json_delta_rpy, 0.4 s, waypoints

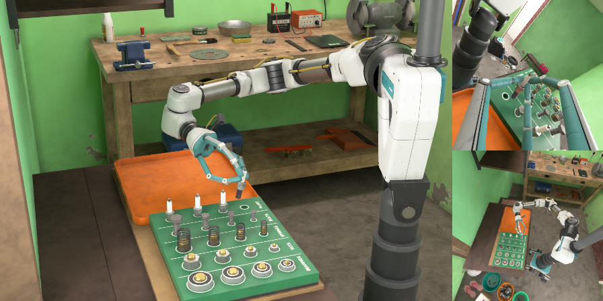R 403 -32 133, -62 75 -22, 71 66 25, 6, tips 0 -15 198, 6 4 197, -5 3 197. Base. Camera 401 1334 825, 3 -91 -41, -100 -3 -1

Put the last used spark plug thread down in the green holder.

{"arm": {"position": {"x": -4.1, "y": 6.5, "z": -6.1}, "rotation": {"roll": -3.0, "pitch": 13.4, "yaw": -2.4}, "grip": 0.00, "thumb": {"thumb_x": 0.0, "thumb_y": 18.0, "thumb_z": -6.7}, "index": {"index_x": -2.6, "index_y": -11.0, "index_z": -3.0}, "middle": {"middle_x": 5.9, "middle_y": -12.8, "middle_z": -4.3}}, "base": {"forward": 0.1, "left": -0.1, "turn_left": 0.0}}
